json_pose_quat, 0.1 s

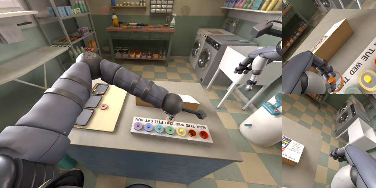R 568 -222 339, 0 0 -100, 100 0 0, 96, tips 15 -12 123, 21 106 124, 4 106 125, -13 107 122, -28 104 102. L 487 -12 104, 0 0 -100, -100 8 0, 8, tips 14 -35 124, 24 -57 126, 6 -57 125, -10 -43 56, -22 -41 51. Base. Head 20 42. Camera 129 28 557, 70 25 -67, 34 -94 0
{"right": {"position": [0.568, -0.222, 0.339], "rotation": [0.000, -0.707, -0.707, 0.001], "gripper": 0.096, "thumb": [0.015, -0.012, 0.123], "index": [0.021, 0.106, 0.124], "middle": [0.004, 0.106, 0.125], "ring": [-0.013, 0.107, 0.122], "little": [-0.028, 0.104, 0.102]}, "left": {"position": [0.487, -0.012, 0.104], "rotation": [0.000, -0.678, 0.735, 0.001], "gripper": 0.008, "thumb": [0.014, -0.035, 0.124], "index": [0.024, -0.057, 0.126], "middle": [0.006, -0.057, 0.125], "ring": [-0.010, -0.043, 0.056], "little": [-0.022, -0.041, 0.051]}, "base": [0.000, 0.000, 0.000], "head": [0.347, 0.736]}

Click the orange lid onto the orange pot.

{"left": {"position": [0.480, -0.066, 0.104], "rotation": [-0.001, -0.675, 0.738, -0.003], "gripper": 0.000, "thumb": [0.016, -0.047, 0.121], "index": [0.022, -0.050, 0.124], "middle": [0.006, -0.054, 0.123], "ring": [-0.010, -0.044, 0.055], "little": [-0.021, -0.041, 0.052]}}
